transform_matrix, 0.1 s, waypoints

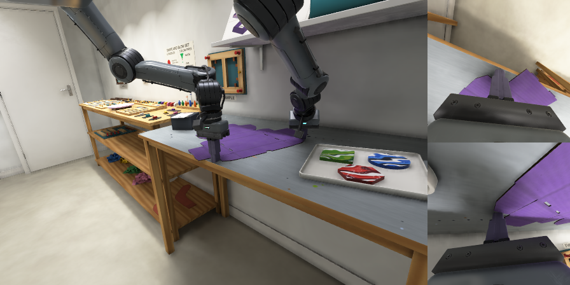R 658 -208 818, 55 30 -78, -49 87 -1, 0. L 314 -90 812, 0 -1 -100, -24 97 -1, 0. Base. Camera -108 -612 1083, 60 74 -31, 76 -65 -9
right matrix: -0.675 -0.489 0.553 0.658 -0.387 0.872 0.300 -0.208 -0.629 -0.012 -0.778 0.818; gripper: 0.000
left matrix: -0.971 -0.240 0.001 0.314 -0.240 0.971 -0.010 -0.090 0.001 -0.010 -1.000 0.812; gripper: 0.000
base: 0.000 0.000 0.000

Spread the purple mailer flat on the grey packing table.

right matrix: -0.714 -0.489 0.502 0.623 -0.399 0.873 0.282 -0.221 -0.576 0.001 -0.818 0.818
left matrix: -0.969 -0.245 0.006 0.300 -0.245 0.969 -0.008 -0.056 -0.003 -0.009 -1.000 0.812
base: -0.001 0.001 0.000
